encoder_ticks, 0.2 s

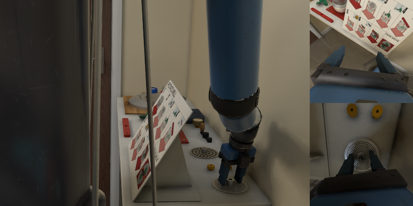R joints 8 20 54 10 -63 135, 571 -245 23, 20 13 -97, 56 -83 0, 47. L joints 27 -8 112 47 -85 112, 470 230 223, 54 -54 -64, -71 -71 0, 94. Torso joints 830. Base. Camera -519 -246 537, 94 21 -26, 23 -97 4
2135,2273,2660,2165,1326,3579,47,2351,1953,3317,2582,1080,3323,94,830,0,0,2048

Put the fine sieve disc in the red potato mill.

2135,2273,2658,2165,1327,3579,7,2351,1953,3317,2582,1080,3323,94,830,0,0,2048
